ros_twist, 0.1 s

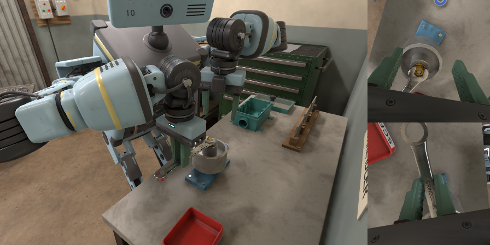R 457 -186 983, 0 1 -100, -100 -8 0, 17. L 426 -12 1037, 0 0 -100, 90 43 0, 70. Base. Camera 769 -451 1323, -65 57 -50, 67 74 -1

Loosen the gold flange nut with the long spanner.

right_twist: {linear: {x: 0.003, y: 0.004, z: 0.000}, angular: {x: 0.02, y: -0.03, z: 0.04}}
right_gripper: {position: 0.000}
left_twist: {linear: {x: 0.000, y: 0.000, z: 0.000}, angular: {x: 0.00, y: 0.00, z: 0.00}}
left_gripper: {position: 0.070}
cmd_vel: {linear: {x: 0.000, y: 0.000}, angular: {z: 0.00}}
